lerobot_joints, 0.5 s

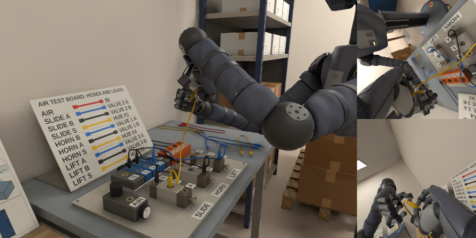R joints 38 6 -29 79 121 -43 -15, 567 97 1094, -32 94 5, 82 25 51, 0, tips 18 38 106, 18 58 108, 6 45 63, -10 43 56, -22 41 51. L joints 72 37 -45 89 109 -93 -139, 557 103 1108, 51 -68 -53, 84 27 46, 12, tips 18 -28 107, 17 -67 108, 6 -43 75, -10 -40 66, -21 -39 60. Torso joints 676. Base. Camera 448 938 1251, 18 -95 -25, -98 -19 0
{"right_j1.pos": 38.3, "right_j2.pos": 5.5, "right_j3.pos": -29.0, "right_j4.pos": 79.0, "right_j5.pos": 121.4, "right_j6.pos": -43.3, "right_j7.pos": -14.9, "right_grip.pos": 0, "right_thumb_x.pos": 18.5, "right_thumb_y.pos": 38.2, "right_thumb_z.pos": 106.2, "right_index_x.pos": 18.3, "right_index_y.pos": 58.4, "right_index_z.pos": 108.0, "right_middle_x.pos": 6.5, "right_middle_y.pos": 44.5, "right_middle_z.pos": 63.0, "right_ring_x.pos": -9.9, "right_ring_y.pos": 43.0, "right_ring_z.pos": 55.9, "right_little_x.pos": -21.6, "right_little_y.pos": 41.4, "right_little_z.pos": 51.3, "left_j1.pos": 72.2, "left_j2.pos": 37.1, "left_j3.pos": -44.7, "left_j4.pos": 89.4, "left_j5.pos": 109.2, "left_j6.pos": -93.2, "left_j7.pos": -138.5, "left_grip.pos": 13, "left_thumb_x.pos": 17.7, "left_thumb_y.pos": -27.5, "left_thumb_z.pos": 106.6, "left_index_x.pos": 17.2, "left_index_y.pos": -66.6, "left_index_z.pos": 108.3, "left_middle_x.pos": 6.4, "left_middle_y.pos": -43.0, "left_middle_z.pos": 74.6, "left_ring_x.pos": -10.2, "left_ring_y.pos": -40.3, "left_ring_z.pos": 66.1, "left_little_x.pos": -21.5, "left_little_y.pos": -39.2, "left_little_z.pos": 59.8, "t1.pos": 675.5, "forward.pos": 0.0, "left.pos": 0.0, "turn_left.pos": 0.0}

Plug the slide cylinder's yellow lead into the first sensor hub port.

{"right_j1.pos": 38.3, "right_j2.pos": 5.6, "right_j3.pos": -29.0, "right_j4.pos": 79.0, "right_j5.pos": 121.3, "right_j6.pos": -43.3, "right_j7.pos": -14.8, "right_grip.pos": 0, "right_thumb_x.pos": 20.4, "right_thumb_y.pos": 58.4, "right_thumb_z.pos": 92.9, "right_index_x.pos": 22.7, "right_index_y.pos": 38.6, "right_index_z.pos": 94.7, "right_middle_x.pos": 6.5, "right_middle_y.pos": 44.0, "right_middle_z.pos": 63.6, "right_ring_x.pos": -10.2, "right_ring_y.pos": 42.5, "right_ring_z.pos": 56.0, "right_little_x.pos": -21.0, "right_little_y.pos": 40.8, "right_little_z.pos": 51.8, "left_j1.pos": 73.7, "left_j2.pos": 33.9, "left_j3.pos": -46.3, "left_j4.pos": 88.4, "left_j5.pos": 107.0, "left_j6.pos": -92.7, "left_j7.pos": -136.1, "left_grip.pos": 13, "left_thumb_x.pos": 17.5, "left_thumb_y.pos": -27.8, "left_thumb_z.pos": 106.0, "left_index_x.pos": 16.9, "left_index_y.pos": -66.6, "left_index_z.pos": 108.3, "left_middle_x.pos": 6.4, "left_middle_y.pos": -43.1, "left_middle_z.pos": 74.8, "left_ring_x.pos": -10.2, "left_ring_y.pos": -40.3, "left_ring_z.pos": 66.2, "left_little_x.pos": -21.2, "left_little_y.pos": -39.2, "left_little_z.pos": 59.9, "t1.pos": 675.5, "forward.pos": 0.0, "left.pos": 0.0, "turn_left.pos": 0.0}
